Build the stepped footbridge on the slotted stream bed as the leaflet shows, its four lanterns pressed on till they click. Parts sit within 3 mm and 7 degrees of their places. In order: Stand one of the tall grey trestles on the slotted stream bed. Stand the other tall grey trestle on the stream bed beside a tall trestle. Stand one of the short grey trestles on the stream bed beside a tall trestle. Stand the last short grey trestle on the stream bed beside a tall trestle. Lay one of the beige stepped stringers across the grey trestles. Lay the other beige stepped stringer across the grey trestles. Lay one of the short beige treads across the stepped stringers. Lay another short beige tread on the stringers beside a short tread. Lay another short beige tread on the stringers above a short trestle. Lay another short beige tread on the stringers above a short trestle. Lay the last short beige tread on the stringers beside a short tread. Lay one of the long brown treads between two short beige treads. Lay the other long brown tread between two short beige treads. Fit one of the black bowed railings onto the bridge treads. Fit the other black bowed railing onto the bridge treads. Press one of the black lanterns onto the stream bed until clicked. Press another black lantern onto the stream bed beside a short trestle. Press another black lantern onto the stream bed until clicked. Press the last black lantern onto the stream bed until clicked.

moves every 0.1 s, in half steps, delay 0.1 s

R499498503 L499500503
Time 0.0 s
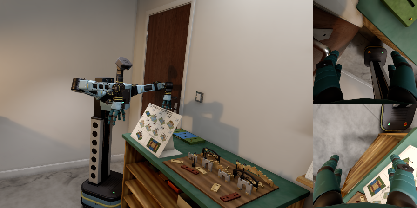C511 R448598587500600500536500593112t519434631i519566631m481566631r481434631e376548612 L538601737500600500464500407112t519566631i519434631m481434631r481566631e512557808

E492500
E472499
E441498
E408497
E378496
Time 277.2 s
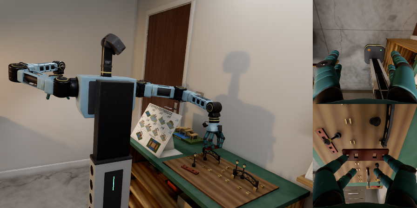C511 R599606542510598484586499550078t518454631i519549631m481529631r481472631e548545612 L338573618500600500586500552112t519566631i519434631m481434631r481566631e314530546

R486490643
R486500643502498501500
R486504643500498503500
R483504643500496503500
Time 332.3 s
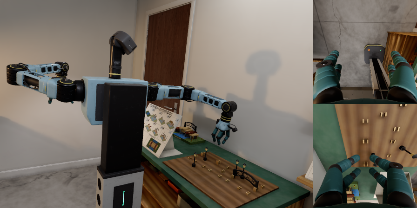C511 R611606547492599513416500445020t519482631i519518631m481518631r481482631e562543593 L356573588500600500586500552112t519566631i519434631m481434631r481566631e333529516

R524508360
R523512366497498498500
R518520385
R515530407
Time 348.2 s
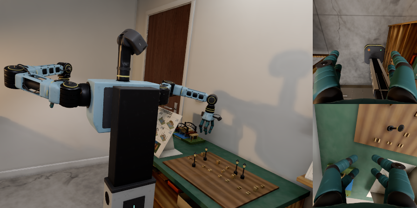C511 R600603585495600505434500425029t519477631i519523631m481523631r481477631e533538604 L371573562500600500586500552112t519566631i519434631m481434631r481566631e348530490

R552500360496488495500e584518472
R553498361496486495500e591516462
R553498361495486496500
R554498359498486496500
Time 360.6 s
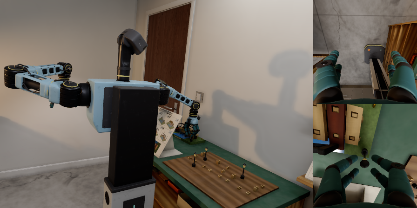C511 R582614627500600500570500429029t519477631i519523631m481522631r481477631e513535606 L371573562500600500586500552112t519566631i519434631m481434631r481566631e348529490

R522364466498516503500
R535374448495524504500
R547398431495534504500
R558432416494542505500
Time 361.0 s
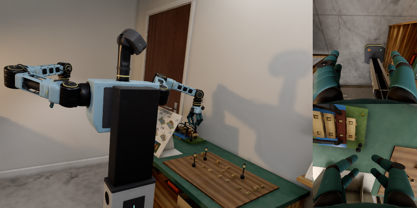C511 R586597621499600499562500422029t519477631i519523631m481522631r481477631e514526604 L371573562500600500586500552112t519566631i519434631m481434631r481566631e348529490

R563466405495546506500t500501500
R562490400495548506500
R559504397495548506500
R556508395495548506500
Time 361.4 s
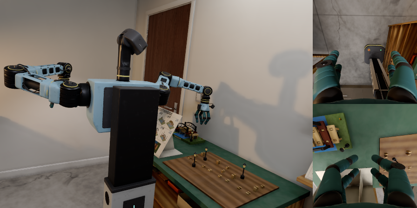C511 R596593605495600497540500408028t519478631i519523631m481522631r481477631e524524604 L372573562500600500586500552112t519566631i519434631m481434631r481566631e348529490

R553510395495548506500
R550510393498548506500
R548510392498548506500
R547510391498548506500
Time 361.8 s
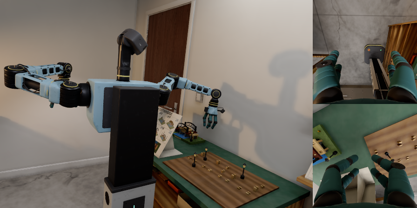C511 R604595589490599498514499401028t519478631i519523631m481522631r481477631e536525601 L372573562500600500586500552112t519566631i519434631m481434631r481566631e348529490

R545510389498550506500e575520475
R544510391498548506500
R542510390501548506500
R541510389501548506500
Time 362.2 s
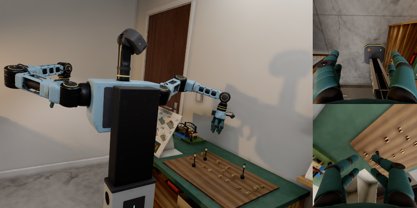C511 R612596571486599501486499401028t519478631i519523631m481522631r481477631e549528596 L372573562500600500586500552112t519566631i519434631m481434631r481566631e348529490

R539510388501548506500
R539510388501548506500
R539510388501548506500
R539510388502548504500
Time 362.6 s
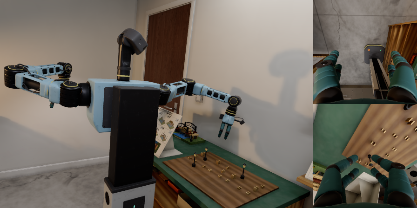C511 R618598554483598506460499408028t519478631i519523631m481522631r481477631e562532587 L372573562500600500586500552112t519566631i519434631m481434631r481566631e348529490

R539510388502548504500
R539510388504548505500
R539512388504550505500
R539512388505550504500
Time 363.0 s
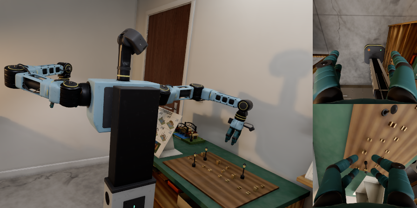C511 R625600536482598512437498423028t519478631i519523631m481522631r481477631e574539574 L372573562500600500586500552112t519566631i519434631m481434631r481566631e348529490

R536514388505548504500
R535518392505546504500
R530526403503540502500
R523540428503530500500
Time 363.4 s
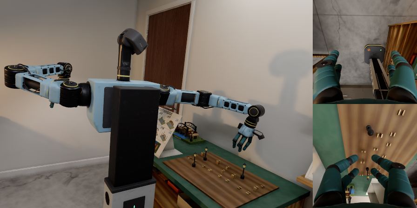C511 R631604518484597520418498443028t519478631i519523631m481522631r481477631e581546557 L372573562500600500586500552112t519566631i519434631m481434631r481566631e348529490

R515548452503520500500
R508544476
R503532490
R500518497500502497500
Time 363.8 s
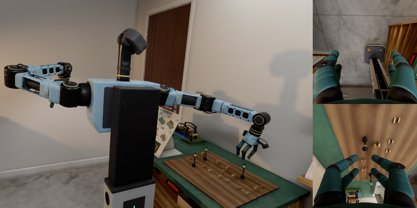C511 R633610513485596522414498449028t519478631i519523631m481522631r481477631e583549550 L372573562500600500586500552112t519566631i519434631m481434631r481566631e348529490

hold
hold
hold
hold
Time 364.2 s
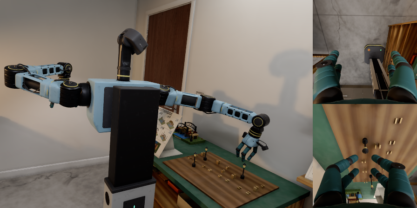C511 R633611513486597521414499449028t519478631i519523631m481522631r481477631e583549550 L372573562500600500586500552112t519566631i519434631m481434631r481566631e348529490

hold
hold
R498500499
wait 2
R496522499
R494546498501500498500
R494574498
R497588498
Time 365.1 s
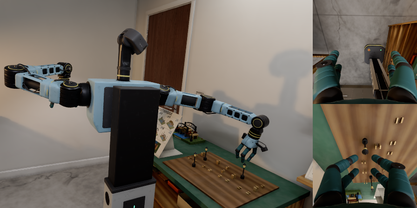C511 R632615514486597522414499449028t519478631i519523631m481522631r481477631e582551550 L372573562500600500586500552112t519566631i519434631m481434631r481566631e348529490

R500586497
R500576497
R498554499
R498534499
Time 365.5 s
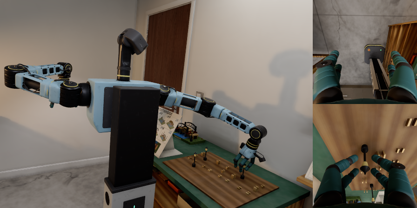C511 R632629513486597522414499449028t519478631i519523631m481522631r481477631e582555546 L372573562500600500586500552112t519566631i519434631m481434631r481566631e348529490

R498518499
R498508499
hold
hold
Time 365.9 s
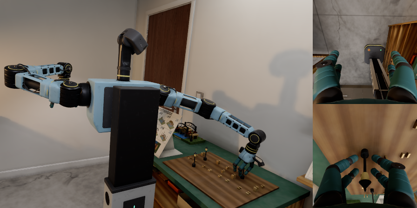C511 R632633513486597522414499449028t519478631i519523631m481522631r481477631e582556546 L372573562500600500586500552112t519566631i519434631m481434631r481566631e348529490

hold
Rt500505500i500495500m500494500r500505500
hold
Rt500505500i500495500r500505500
Rt500505500i500495500m500494500r500505500
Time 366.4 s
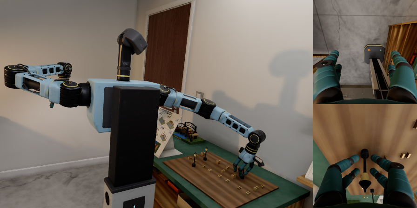C511 R632633513487597522414500449020t519482631i519519631m481518631r481481631e582556546 L372573562500600500586500552112t519566631i519434631m481434631r481566631e348529490

Rt500505500i500495500m500494500r500505500
Rt500505500i500495500m500494500r500505500
Rt500505500i500495500m500494500r500505500
Rt500505500i500495500m500494500r500505500
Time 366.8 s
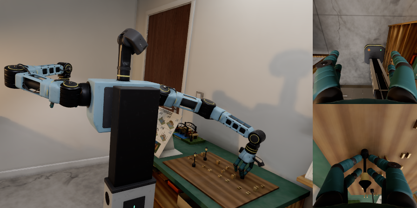C511 R632633513487597522414500449009t519488631i519513631m481511631r481486631e582556546 L372573562500600500586500552112t519566631i519434631m481434631r481566631e348529490

Rt500505500i500495500m500494500r500505500
Rt500505500i500495500m500495500r500505500
Rt500500499i500500499r500505500
Rt500503498i500495498m500496498r500504498
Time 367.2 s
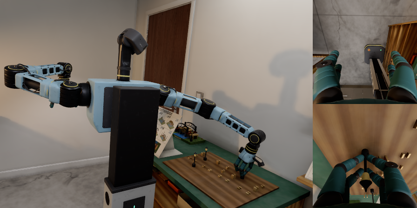C511 R632632513487597522414500449003t519492632i519511632m481506632r481491632e582556546 L372573562500600500586500552112t519566631i519434631m481434631r481566631e348529490

Rt500507497i500489495m500490495r500509495
Rt500511495i500483492m500485491r500514492
R498496499t500511495i500483492m500484491r500515492
R499480502500502500500
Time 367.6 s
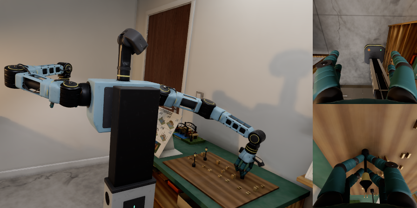C511 R632633513487597522414499449002t519492631i519510631m481504631r481493630e582556546 L372573562500600500586500552112t519566631i519434631m481434631r481566631e348529490

R497460508500504500500t500511495
R494448533500514500500
R488446565500526500500
R484460597500538500500
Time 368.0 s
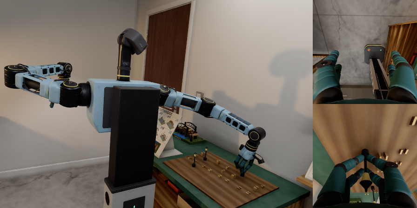C511 R632627516488597522412500453002t519492631i519510631m481504631r481493630e582552553 L372573561500600500586500552112t519566631i519434631m481434631r481566631e348529490

R480474614500544500500
R478484622502548501500
R479488625502548501500
R479490625502550501500
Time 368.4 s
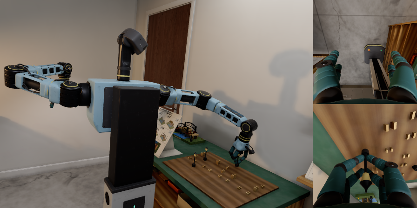C511 R629623534494597524403500476002t519492631i519510631m481504631r481493630e577543569 L372573562500600500586500552112t519566631i519434631m481434631r481566631e348529490

R478490622502550501500
R478490622502550501500
R478488622502548501500
R479488625500548500500
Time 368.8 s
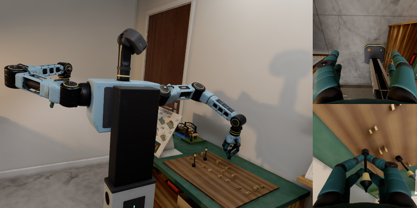C511 R626621555501597526400500504002t519492631i519510631m481504631r481493630e568533581 L372573562500600500586500552112t519566631i519434631m481434631r481566631e348529490

R479490625500548503500
R479490625500550503500
R480490624502550501500
R480490624500550500500
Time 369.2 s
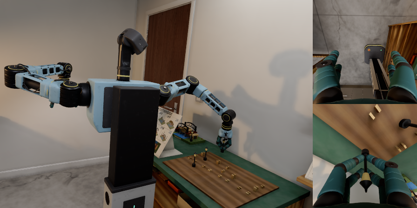C511 R623620576507597524405500531002t519492631i519510631m481504631r481493630e558526589 L372573562500600500586500552112t519566631i519434631m481434631r481566631e348529490

R478490622500550500500
R478490622500550500500
R480488624501550498500
R479490625503550500500
